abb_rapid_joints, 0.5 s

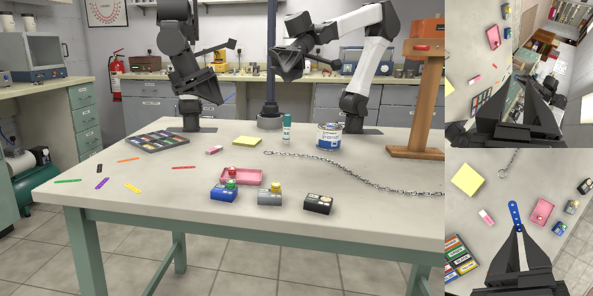R joints 6 20 75 84 67 63, 392 -164 177, -2 39 -92, 84 50 19, 11. L joints 63 -20 127 9 113 -74, 320 18 231, 72 -55 -41, 38 -18 91, 29. Camera 1179 -95 322, -94 -7 -33, -7 100 -1
T_ROB_R: MoveAbsJ [5.8,19.9,74.8,84.0,67.2,63.4], vmax, fine, tool0;
T_ROB_R: g_MoveTo 11.4;
T_ROB_L: MoveAbsJ [63.5,-19.6,127.0,9.2,113.5,-73.8], vmax, fine, tool0;
T_ROB_L: g_MoveTo 29.0;

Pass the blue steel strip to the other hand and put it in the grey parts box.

T_ROB_R: MoveAbsJ [7.5,14.7,84.2,78.6,61.7,81.9], vmax, fine, tool0;
T_ROB_R: g_MoveTo 1.4;
T_ROB_L: MoveAbsJ [60.8,-10.6,124.7,8.7,105.2,-101.8], vmax, fine, tool0;
T_ROB_L: g_MoveTo 29.4;
